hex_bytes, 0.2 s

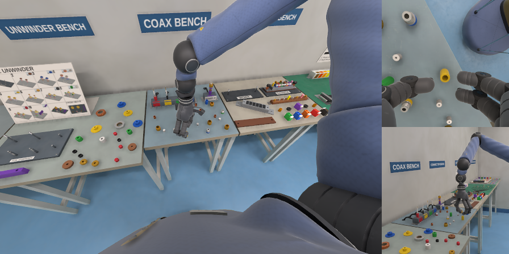R -26 519 415, -2 100 -6, -38 -6 -92, 34, tips 0 -29 159, 15 27 160, -15 27 160. Base. Camera 569, 0 77 64, 100 0 0

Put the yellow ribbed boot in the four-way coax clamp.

7FD7EF8B7800800800DB180085C8008007C48028007C4801800800800
